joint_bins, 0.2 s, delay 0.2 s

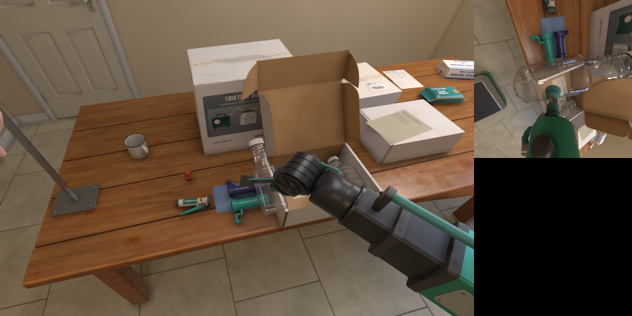R joints -39 96 52 41 -16 -71 -54, 590 365 291, 49 5 -87, 87 6 49, 0. Torso joints 661. Camera 231 538 831, 66 -14 -74, -22 -98 -1

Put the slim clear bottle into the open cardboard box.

146 127 132 132 142 112 112 0 128
